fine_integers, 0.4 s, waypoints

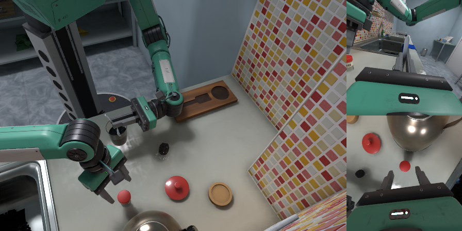R 598 -372 103, 34 2 -94, 3 -100 -1, 62. L 456 -224 123, -47 -88 8, -88 47 0, 10. Base. Camera 809 -491 755, -28 51 -81, 83 56 7
59816,-37195,10306,-30841,-505,-5351,6171,45572,-22408,12251,8017,-13266,8649,983,0,0,0

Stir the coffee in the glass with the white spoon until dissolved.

59749,-37189,10355,-30847,-510,-5373,6171,44050,-23032,12277,8028,-13269,8652,723,2,4,1
